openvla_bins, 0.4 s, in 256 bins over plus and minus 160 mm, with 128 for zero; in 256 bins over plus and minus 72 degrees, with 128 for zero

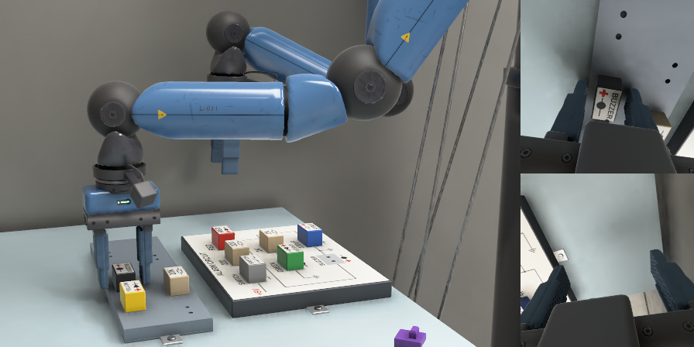R -63 -21 1377, -4 98 20, -22 -21 95, 94. L -183 136 1057, 0 98 22, 95 -7 31, 45. Camera 1197, 0 -98 -22

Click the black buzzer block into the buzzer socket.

128 128 128 128 128 128 255 128 129 128 128 128 128 0
